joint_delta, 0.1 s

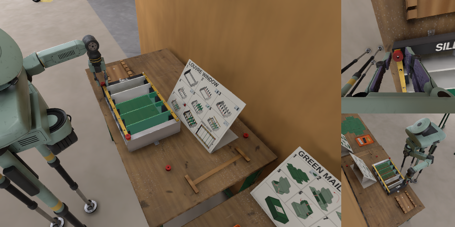R joints -111 110 79 105 68 95 -77, 493 379 117, 0 0 -100, 99 -16 0, 34. Torso joints 609. Base. Camera 392 -671 871, 32 61 -72, 88 -47 0

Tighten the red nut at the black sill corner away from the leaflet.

R499502501501500499196500 B500500500
